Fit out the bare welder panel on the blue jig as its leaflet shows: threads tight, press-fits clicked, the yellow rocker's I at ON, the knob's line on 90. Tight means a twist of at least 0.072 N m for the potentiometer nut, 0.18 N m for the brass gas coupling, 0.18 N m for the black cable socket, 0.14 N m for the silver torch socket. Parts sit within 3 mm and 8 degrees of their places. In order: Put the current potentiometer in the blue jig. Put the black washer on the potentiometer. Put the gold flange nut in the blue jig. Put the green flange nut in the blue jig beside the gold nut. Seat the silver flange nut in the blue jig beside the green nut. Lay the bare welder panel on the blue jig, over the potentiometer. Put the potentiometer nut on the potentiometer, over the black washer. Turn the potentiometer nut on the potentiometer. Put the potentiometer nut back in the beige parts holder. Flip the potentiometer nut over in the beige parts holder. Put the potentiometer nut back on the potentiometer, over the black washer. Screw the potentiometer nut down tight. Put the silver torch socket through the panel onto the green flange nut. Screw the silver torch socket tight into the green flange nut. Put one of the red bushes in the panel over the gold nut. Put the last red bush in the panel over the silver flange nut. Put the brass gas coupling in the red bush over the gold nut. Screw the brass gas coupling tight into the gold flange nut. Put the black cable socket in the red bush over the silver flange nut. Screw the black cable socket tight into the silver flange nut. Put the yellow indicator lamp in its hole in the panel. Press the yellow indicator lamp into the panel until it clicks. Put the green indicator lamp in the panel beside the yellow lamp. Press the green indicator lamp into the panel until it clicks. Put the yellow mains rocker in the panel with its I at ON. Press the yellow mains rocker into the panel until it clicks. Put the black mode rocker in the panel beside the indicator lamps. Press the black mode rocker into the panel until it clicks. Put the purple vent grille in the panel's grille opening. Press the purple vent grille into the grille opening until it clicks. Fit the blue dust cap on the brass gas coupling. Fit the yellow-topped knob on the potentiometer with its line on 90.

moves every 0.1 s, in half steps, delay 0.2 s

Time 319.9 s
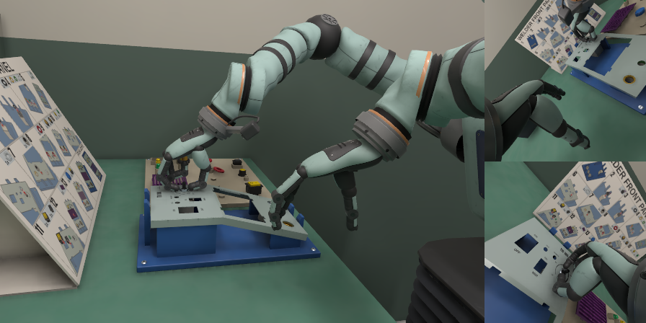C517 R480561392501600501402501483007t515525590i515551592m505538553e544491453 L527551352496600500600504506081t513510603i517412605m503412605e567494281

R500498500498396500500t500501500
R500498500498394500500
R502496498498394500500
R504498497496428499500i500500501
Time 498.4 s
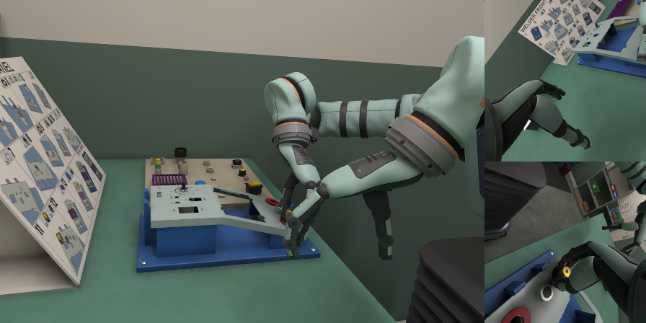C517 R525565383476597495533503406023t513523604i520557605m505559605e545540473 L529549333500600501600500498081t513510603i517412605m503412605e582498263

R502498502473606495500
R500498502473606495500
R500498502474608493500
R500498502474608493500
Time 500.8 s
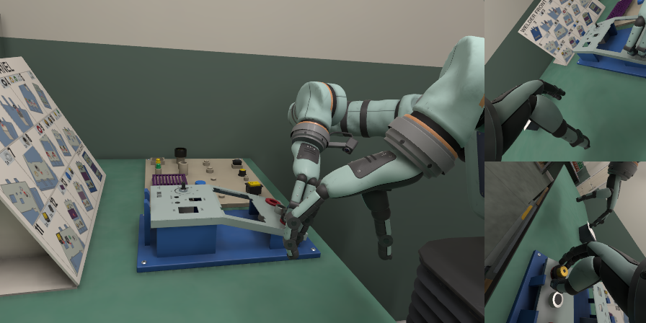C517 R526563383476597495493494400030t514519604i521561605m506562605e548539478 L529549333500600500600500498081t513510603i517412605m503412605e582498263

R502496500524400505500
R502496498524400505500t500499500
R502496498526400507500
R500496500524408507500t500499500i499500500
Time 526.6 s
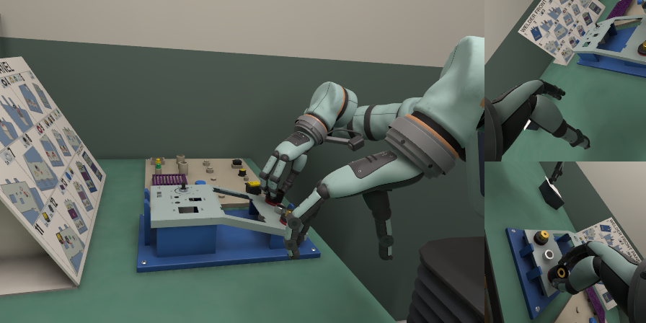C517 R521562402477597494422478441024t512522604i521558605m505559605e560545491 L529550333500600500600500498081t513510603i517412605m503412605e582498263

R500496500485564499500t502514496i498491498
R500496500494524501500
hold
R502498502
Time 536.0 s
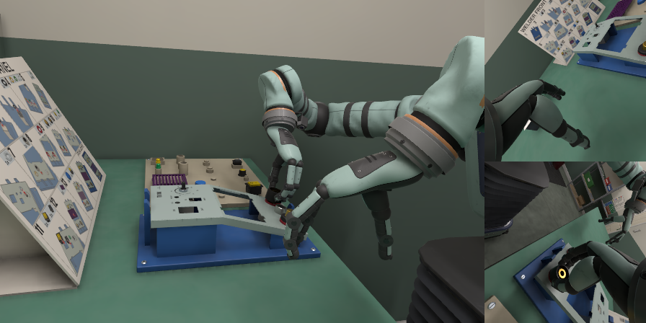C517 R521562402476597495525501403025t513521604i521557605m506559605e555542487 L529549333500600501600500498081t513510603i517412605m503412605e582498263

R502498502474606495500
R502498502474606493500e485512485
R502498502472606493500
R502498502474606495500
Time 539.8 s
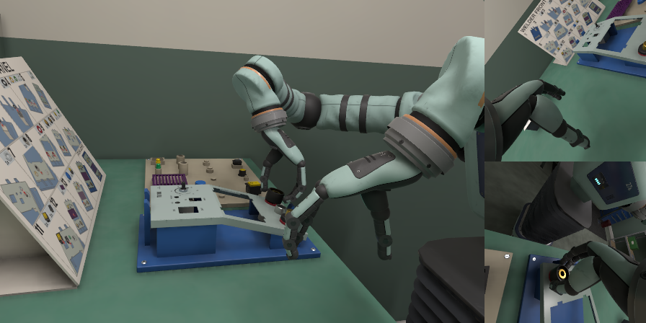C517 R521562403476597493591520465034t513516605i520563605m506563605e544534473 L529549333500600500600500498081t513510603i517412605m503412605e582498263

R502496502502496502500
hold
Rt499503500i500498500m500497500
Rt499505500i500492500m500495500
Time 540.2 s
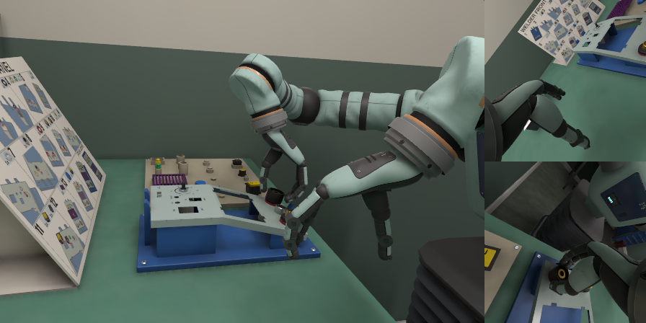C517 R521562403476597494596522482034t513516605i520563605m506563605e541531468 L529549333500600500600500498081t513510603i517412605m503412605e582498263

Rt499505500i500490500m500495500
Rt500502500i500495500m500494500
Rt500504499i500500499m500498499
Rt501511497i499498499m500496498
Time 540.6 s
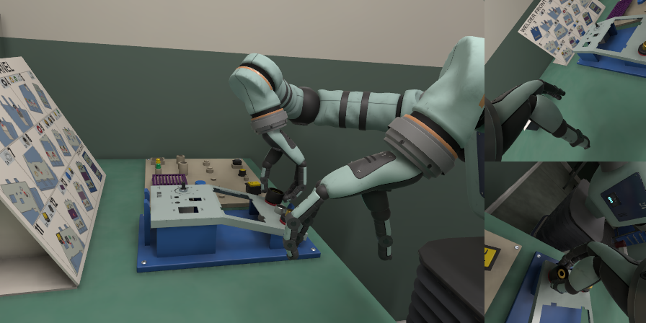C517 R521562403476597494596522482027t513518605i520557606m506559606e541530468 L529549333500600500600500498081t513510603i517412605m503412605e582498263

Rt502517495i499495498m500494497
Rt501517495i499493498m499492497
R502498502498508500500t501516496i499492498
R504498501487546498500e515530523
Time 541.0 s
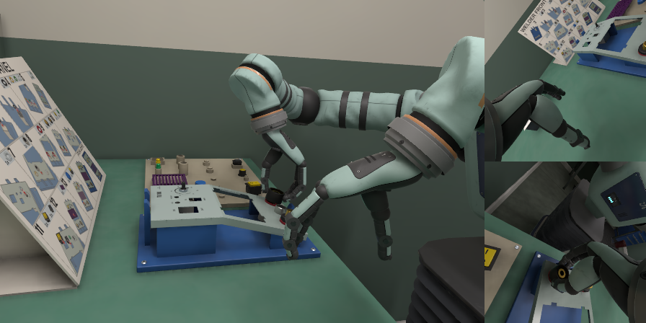C517 R521562403476597494596522482026t513520604i520558605m506559605e541530468 L529549333500600500600500498081t513510603i517412605m503412605e582498263

R502498500478584494500
R502498502474602493500
R502498502472606493500
R502498500472606493500
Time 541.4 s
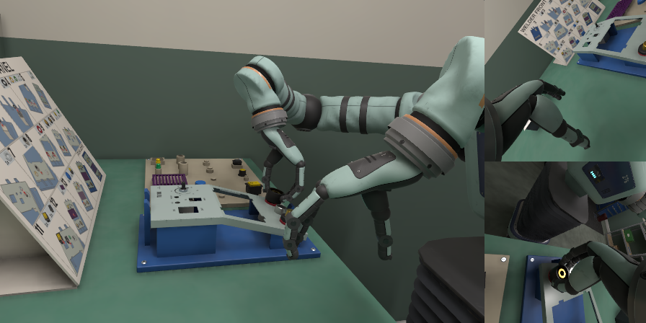C517 R521562403476597494579516441025t513520604i520557605m505558605e545535474 L529549333500600500600500498081t513510603i517412605m503412605e582498263

R500498502472606493500e555518558
R500498502473606495500
R500498502474606495500e541498539
R502498502474606493500
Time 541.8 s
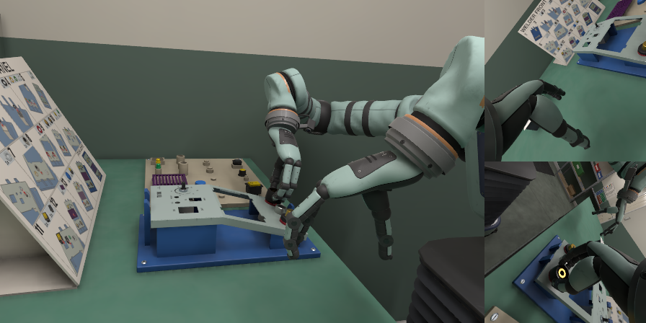C517 R521562402477597494511497401025t513521604i520558605m505559605e556540488 L529549333500600500600500498081t513510603i517412605m503412605e582498263

R502498502472606493500
R502500502473606495500
R502498502474606495500
R500498502474606493500
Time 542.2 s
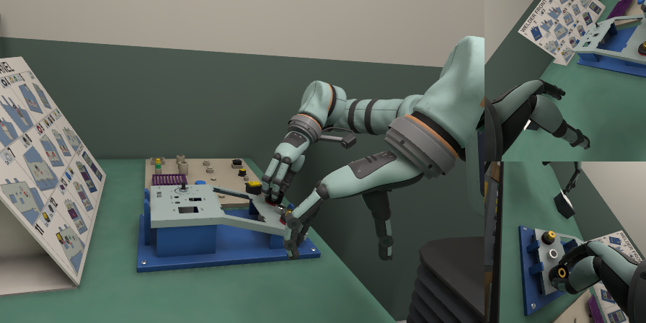C517 R521562402477597494436481426025t513521604i520558605m505559605e562539494 L529549333500600500600500498081t513510603i517412605m503412605e582498263

R500498502476600495500
R500496502487562498500
R500496500498522500500
hold
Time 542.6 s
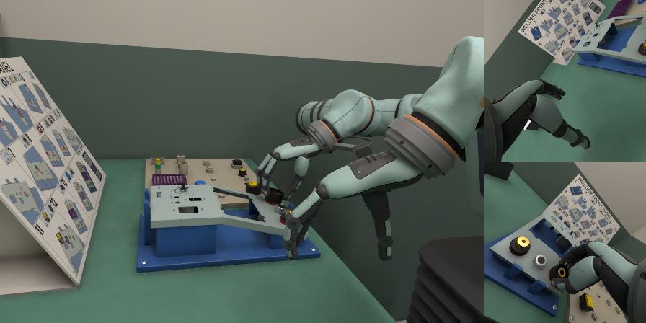C517 R521562402477597493403476493025t514521604i520558605m505559605e551540482 L529550333500600500600500498081t513510603i517412605m503412605e582498263

hold
R502498502500498502500t499512497i499493499m500493498
R502498502502492502500t500505499i500497499m500497499
R502498502506476501500t500499500i500501500m500501500
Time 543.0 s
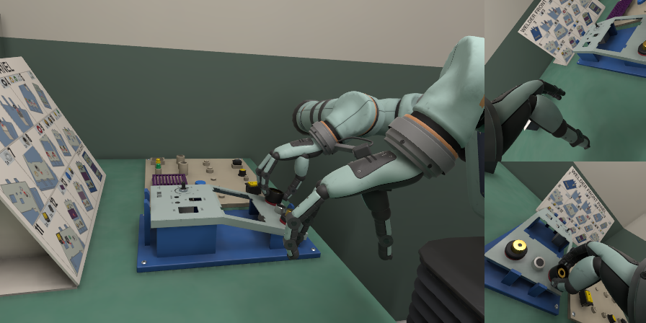C517 R521562402476597494403476498025t514521604i520558605m505559605e548539479 L529549333500600500600500498081t513510603i517412605m503412605e582498263

R503498504513456502500t500499500e530520535
R503498504517430505500t500499500i500502500m500502500
R502498502522410506500t500498500i500502500m500503500
R502496500524402507500t500497500i500502500m500503500
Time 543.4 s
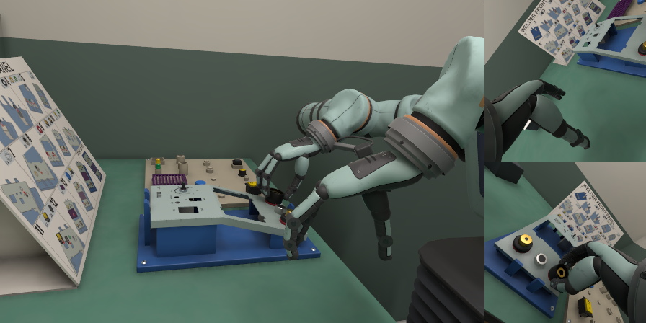C517 R521563402477597494407476472028t514519604i520560605m505560605e552541483 L529550333500600500600500498081t513510603i517412605m503412605e582498263

R502494500524400507500i500502500
R500494500522398508500
R498494500522400508500e495502495
R498496500522400508500t499499500i500499500
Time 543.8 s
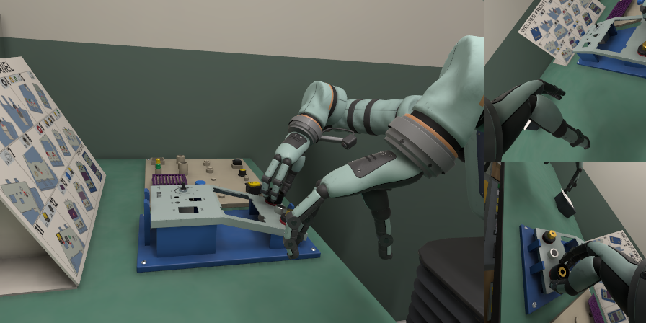C517 R521563403477597495451484414034t514517604i520563605m505563605e561539494 L529549333500600500600501498081t513510603i517412605m503412605e582498263

R500496500524400505500
R502496500524400505500i499500500m501500500
R502494498524400505500
R502494498524398507500
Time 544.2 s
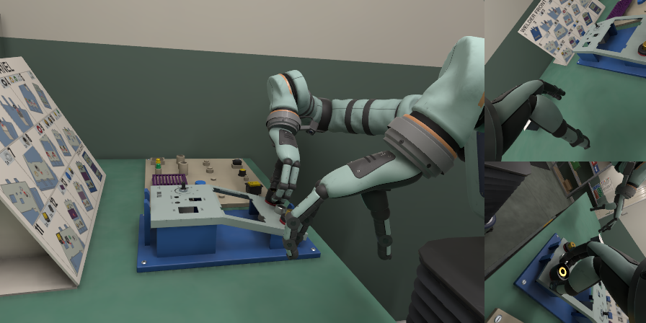C517 R521563403476597495524501403034t513516604i521562605m505563605e557539490 L529549333500600500600500498081t513510603i517412605m503412605e582498263

R502494498524400507500
R502496498526400507500
R502496498524406505500
R502494500515442503500
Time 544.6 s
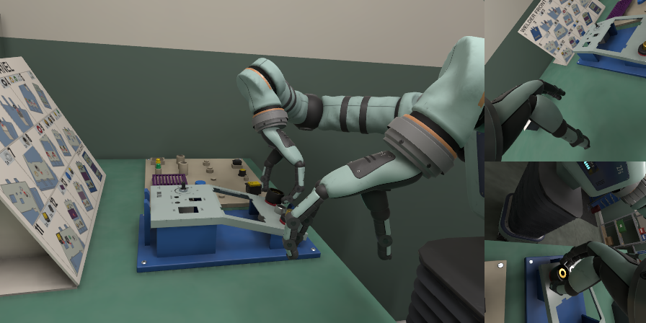C517 R521562403476597494578515440035t513516604i520563605m506563605e546535477 L529549333500600500600500498081t513510603i517412605m503412605e582498263

hold
R502496500500496502500
R502498500
hold
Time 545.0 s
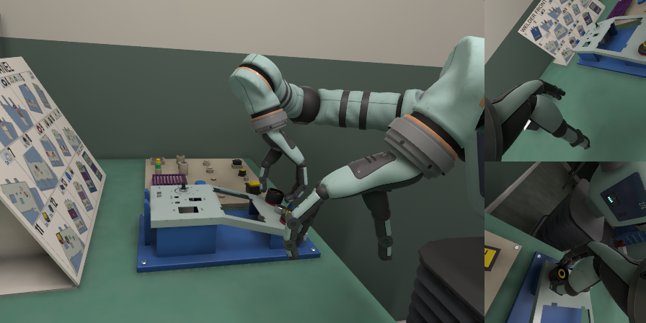C517 R521562403476597494596522481035t513516604i520563605m506563605e541530469 L529549333500600500600500498081t513510603i517412605m503412605e582498263

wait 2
Rt500506500i500495500m500495500
Rt500510500i500490500m500489500
Rt500504500i500499500m500498500
Rt500509498i500498499m500497498
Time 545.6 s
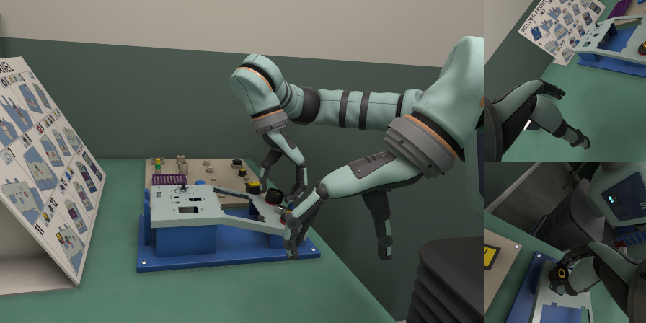C517 R521562402476597494596523482033t513517604i520562605m506562605e541530469 L529549333500600500600500498081t513510603i517412605m503412605e582498263

Rt501516495i499496498m499495497
Ri499494498m499493497
R504496501495524497500t501516496i499492499m499491498
R504496501485568495500t501515496e522534538
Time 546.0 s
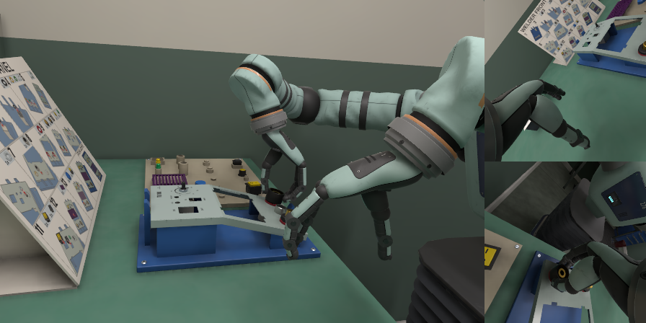C517 R521562403476597494596523482026t513521604i520559605m505560605e541530469 L529550333500600500600500498081t513510603i517412605m503412605e582498263

R504496501476596495500
R502498502473604495500
R502498502473606495500
R502496502472608493500
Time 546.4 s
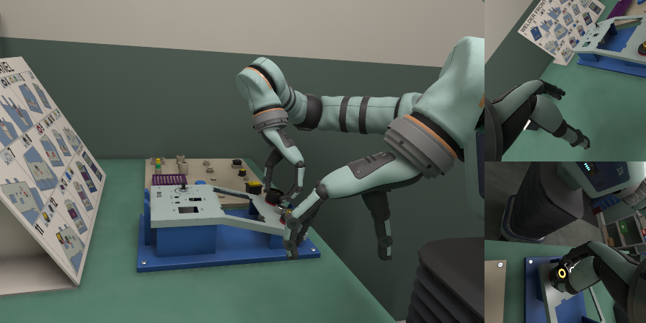C517 R521562403476597495579516441025t513521604i519558605m505559605e546535476 L529550333500600500600500498081t513510603i517412605m503412605e582498263

R500496502472608493500e554510556
R500496502472606493500
R500496502473606495500
R502498502473606495500e517502513
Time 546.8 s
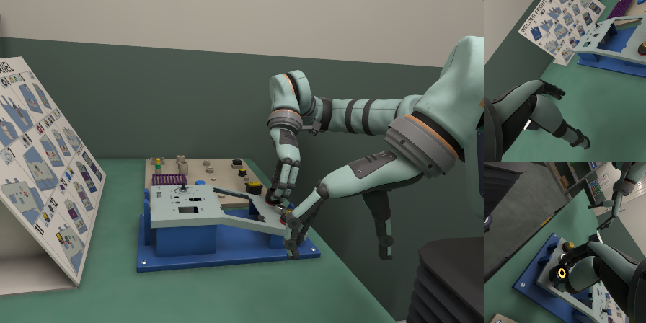C517 R521562402477597495511498401025t513521604i520558605m505559605e558539490 L529549333500600501600500498081t513510603i517412605m503412605e582498263

R502498502474606495500
R502498502474608493500
R502498502472608493500
R500498502473608495500
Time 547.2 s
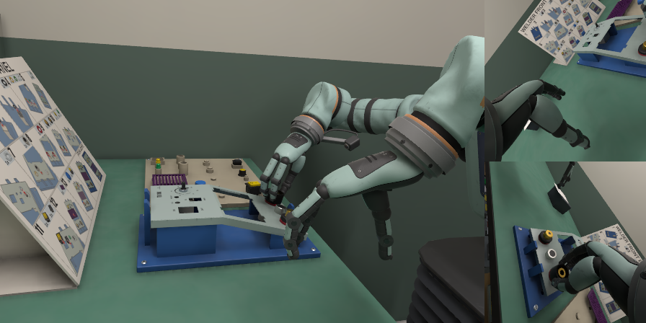C517 R521562402477597495436481425025t513522604i520559605m505559605e561538493 L529549333500600500600500498081t513510603i517412605m503412605e582498263

R500496502481584498500
R502494502492540502500
hold
hold
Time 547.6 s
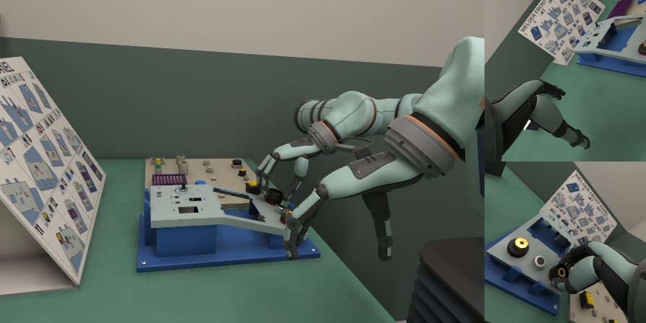C517 R521562402476597493403476496025t514522604i520559605m505559605e550539481 L529550333500600500600500498081t513510603i517412605m503412605e582498263

hold
hold
R502496502502498500500t500507498i499496499m500496498
R502496502502494500500t501500500i500500501m500499500
R502496502506478501500t500499500i500501500m500501500
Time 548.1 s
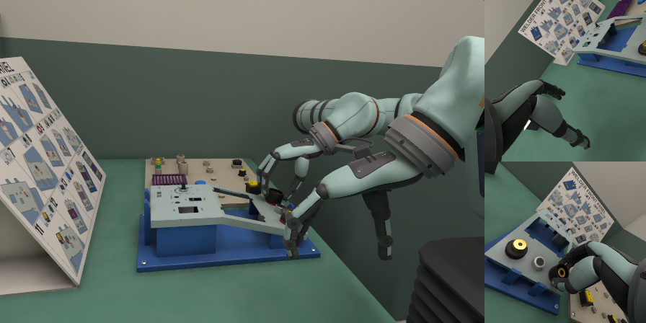C517 R521562402476597494403476497025t514522604i520559605m505559605e548539479 L529549333500600500600500498081t513510603i517412605m503412605e582498263

R502496502511456502500t500499500i500502500m500502500
R502498502517430505500t499499500i500502500m500503500
R502496502522410506500t499498500i500503500m500503500
R502496502524402507500t499497500i500503500m500503500
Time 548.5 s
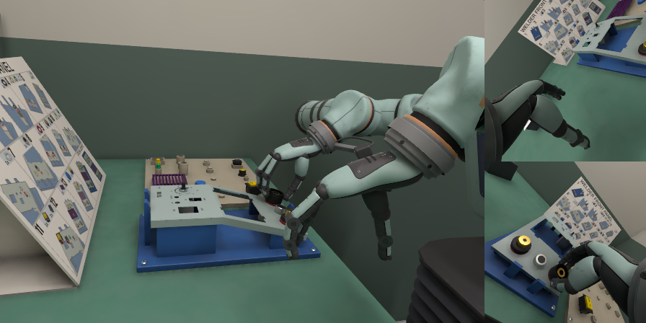C517 R521562402477597494405476479028t515519605i520560606m505560606e552540484 L529549333500600500600500498081t513510603i517412605m503412605e582498263

R500496500522400508500i500502499m500501500e535490534
R500494500522400506500
R500494500522400506500t500499500i500499500
R500496500522400508500t499499500e474510475
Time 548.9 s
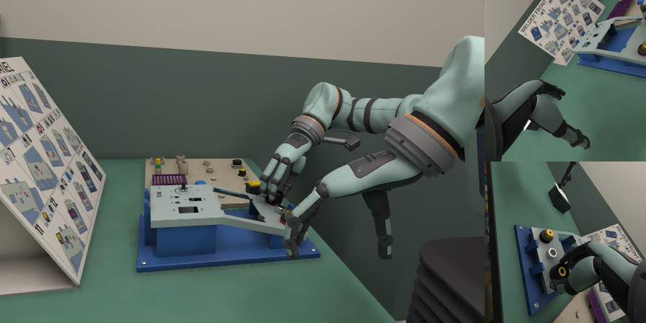C517 R521563403477597496436481425034t514518604i520564606m505564606e562538494 L529549333500600500600500498081t513510603i517412605m503412605e582498263

R500496498522400508500i500499500m501500500
R502496498524400505500
R502494498526400505500
R502494500524400505500
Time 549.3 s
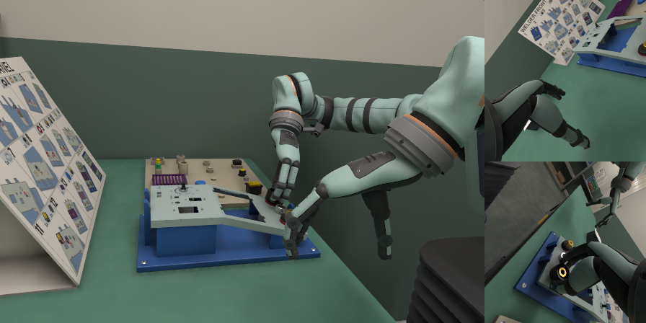C517 R521563403476597494516498401035t513516604i520563606m505563606e558538490 L529549333500600500600500498081t513510603i517412605m503412605e582498263

R502496500524400505500
R502496498526400507500
R502494498524406507500
R502494498515442505500
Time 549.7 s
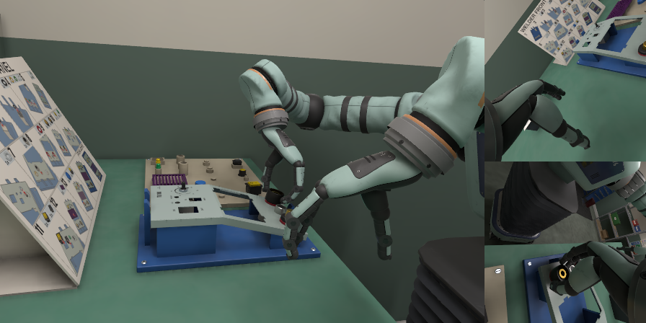C517 R521563403477597493579515440035t513516604i520563605m506563606e547535477 L529549333500600500600500498081t513510603i517412605m503412605e582498263

R502496500
hold
hold
Rt500503500i500497500m500497500
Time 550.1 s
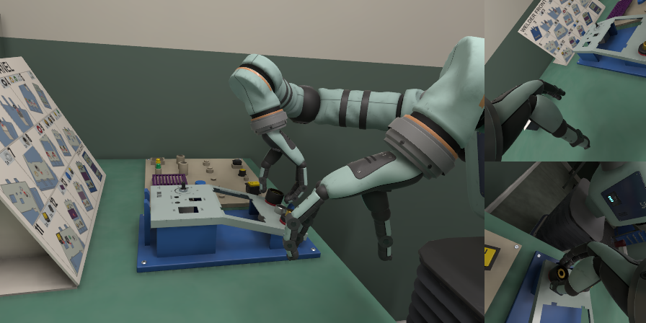C517 R521562402476597494596523482035t513516604i520563605m506563606e541530469 L529549333500600500600500498081t513510603i517412605m503412605e582498263

Rt500508500i500492500m500491500
Rt500502500i500499500m500498500
Rt500507499i500497500m500497499
R502496500500498500500t501513497i499496499m500495498
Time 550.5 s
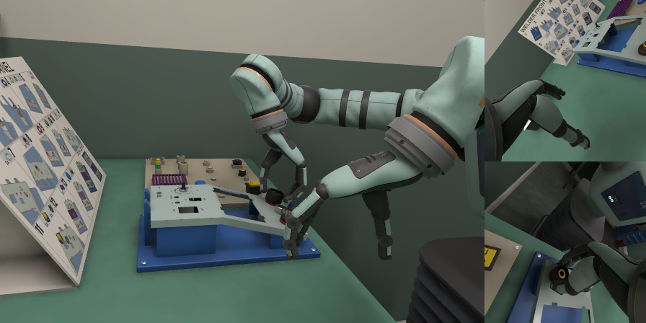C517 R521562403476597494596523482029t513518605i520560605m506560606e541530469 L529549333500600500600500498081t513510603i517412605m503412605e582498263

Rt501516495i499493498m499492497
R502498500498508498500t501515496
R504498501489546496500t500513497
R504496501479584496500t500510498i500495499m500493498
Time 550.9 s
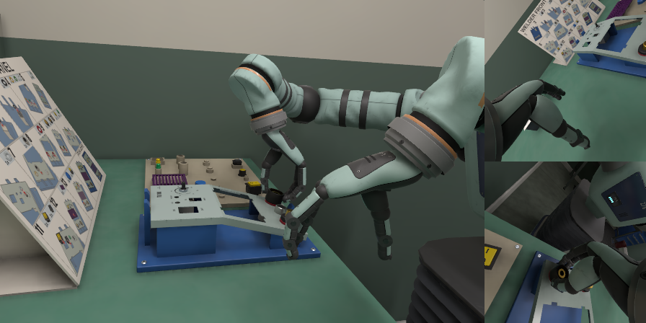C517 R521562403476597494596523482025t513521604i520558605m506560605e541529468 L529549333500600500600500498081t513510603i517412605m503412605e582498263

R502496502474602495500t500512497e544542565
R502496502472606493500t501514497i499494499m500493498
R502496500472606493500t501515496m500491497
R502496500472606493500t502516496i499493499
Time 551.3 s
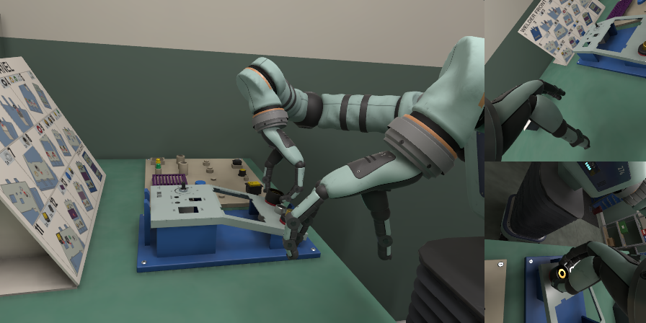C517 R521562403476597494579516441025t513521604i520558605m505559605e547535479 L529549333500600500600500498081t513510603i517412605m503412605e582498263

R500496502473608495500
R500496502473606495500e541494539
R502498500472606493500
R502498500474606493500
